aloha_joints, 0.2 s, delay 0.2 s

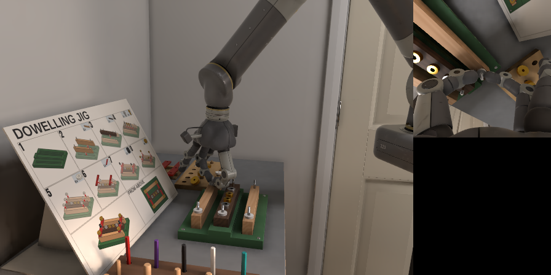R joints -13 39 -38 111 22 44 12, 548 -182 917, 3 -8 -100, 37 -93 8, 12, tips 0 -20 158, 30 113 166, 0 16 160, -30 118 163. Torso joints 798. Base. Camera 743 673 1243, -20 -95 -23, -98 20 2
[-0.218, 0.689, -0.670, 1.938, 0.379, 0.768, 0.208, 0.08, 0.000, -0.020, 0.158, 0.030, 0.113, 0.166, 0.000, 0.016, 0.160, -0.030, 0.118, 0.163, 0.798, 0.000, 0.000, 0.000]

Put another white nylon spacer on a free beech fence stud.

[-0.218, 0.690, -0.669, 1.938, 0.381, 0.766, 0.208, 0.07, 0.000, -0.020, 0.158, 0.030, 0.113, 0.166, 0.000, 0.016, 0.160, -0.030, 0.118, 0.163, 0.798, 0.000, 0.000, 0.000]
